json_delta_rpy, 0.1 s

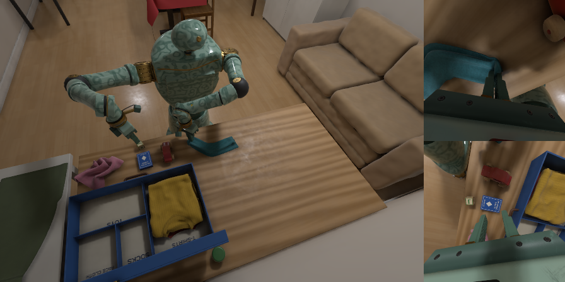R 519 -335 970, 4 17 -99, 86 49 12, 33. L 460 -78 775, 14 12 -98, -76 -62 -18, 4. Base. Camera 1056 -176 1677, -51 19 -84, 30 95 4

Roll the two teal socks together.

{"left": {"position": {"x": 0.8, "y": 0.3, "z": 3.3}, "grip": 0.02}}
